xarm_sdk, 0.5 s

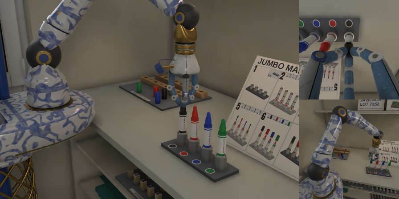R 353 -364 152, -1 0 -100, 53 85 -1, 7, tips 0 -12 146, 9 5 146, -10 5 146. Base. Camera -291 -1138 522, 53 78 -34, 83 -56 -1
arm.set_servo_cartesian([352.6, -363.6, 152.4, -179.7, -0.8, 148.0])
arm.set_gripper_position(39)
arm.move_thumb(0.0, -12.1, 145.9)
arm.move_index(9.1, 5.2, 146.4)
arm.move_middle(-10.0, 5.3, 145.8)
base.move(0.0, 0.0, 0.0)

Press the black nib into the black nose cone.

arm.set_servo_cartesian([356.6, -353.2, 186.4, -179.7, -0.9, 147.9])
arm.set_gripper_position(176)
arm.move_thumb(0.0, -25.2, 146.1)
arm.move_index(21.6, 12.1, 146.6)
arm.move_middle(-21.4, 12.1, 146.0)
base.move(0.2, -0.1, 0.0)
